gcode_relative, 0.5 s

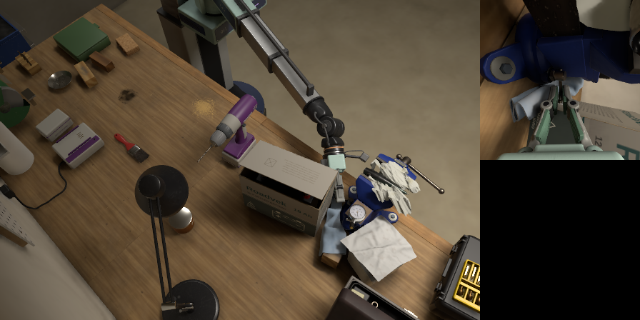R 1028 -415 54, 68 -62 -39, 25 -30 92, 7. Camera 1264 -961 1225, -42 32 -85, 72 69 -9

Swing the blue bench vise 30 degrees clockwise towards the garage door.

G91 G1 X-5.5 Y4.9 Z3.0 A-0.2 B-0.1 C0.2 S21.8
